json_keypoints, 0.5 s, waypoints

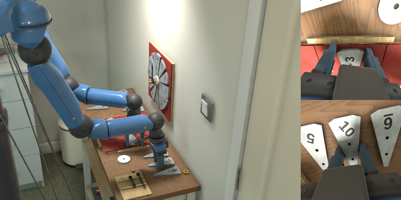R 551 -211 13, 9 0 -100, 0 -100 0, 36. L 486 -50 30, 0 0 -100, -98 21 0, 60. Base. Camera 23 -1550 1106, 30 83 -47, 94 -33 1
{"right": {"points": [539.9, -211.1, 132.7, 550.5, -183.2, 13.2, 550.5, -238.9, 13.2]}, "left": {"points": [485.9, -50.3, 150.1, 447.4, -42.0, 30.0, 525.3, -58.7, 30.2]}, "base": [0.0, 0.0, 0.000]}

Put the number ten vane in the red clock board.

{"right": {"points": [539.8, -210.9, 132.4, 550.7, -188.4, 12.8, 550.7, -233.8, 12.9]}, "left": {"points": [486.5, -49.7, 160.3, 447.9, -41.5, 40.2, 525.6, -58.0, 40.4]}}
